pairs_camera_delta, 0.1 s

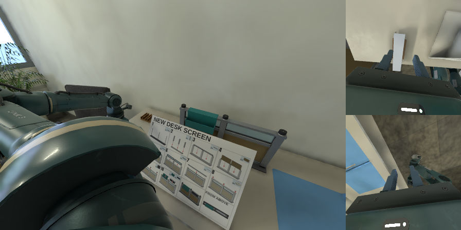R 415 381 -50, 0 84 55, -63 43 -65, 34. L -256 111 643, 1 83 56, 80 33 -50, 54. Base. Head 55 33. Camera 581, 0 -84 -55

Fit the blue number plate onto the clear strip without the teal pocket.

R: position x=+0 y=+0 z=+0 | L: position x=-30 y=+33 z=-1 rotation rx=+0.0 ry=-4.3 rz=-2.8 | base forward=+0 left=+0 turn_left=+0.0 | head pan=+0.1 tilt=+0.0
